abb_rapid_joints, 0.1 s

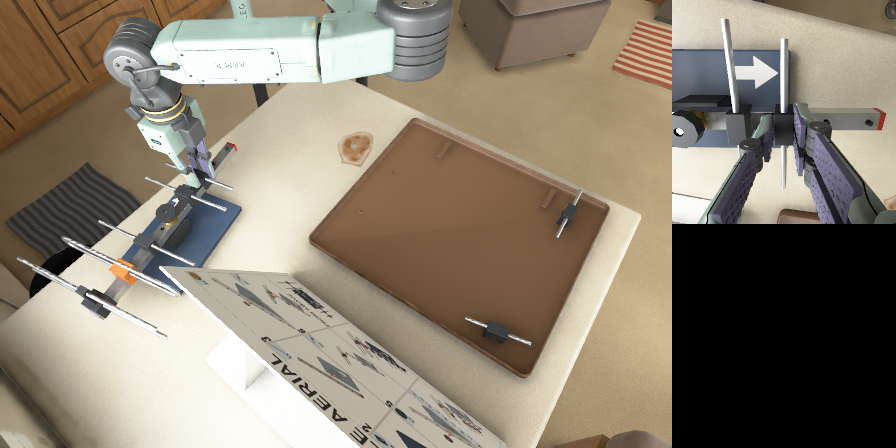R joints -16 97 87 124 83 88 22, 500 -291 88, 1 0 -100, -76 65 -1, 17. Torso joints 617. Base. Camera 1043 -150 671, -53 10 -84, 26 97 -4
MoveAbsJ [-15.6,96.8,87.4,124.2,83.4,88.3,22.0], vmax, fine, tool0;
g_MoveTo 17.4;
Set_torso [616.9];
Set_base [0.0,0.0,0.0];

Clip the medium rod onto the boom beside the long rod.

MoveAbsJ [-15.6,96.8,87.3,124.2,83.4,88.4,22.0], vmax, fine, tool0;
g_MoveTo 28.6;
Set_base [-0.1,0.1,0.0];
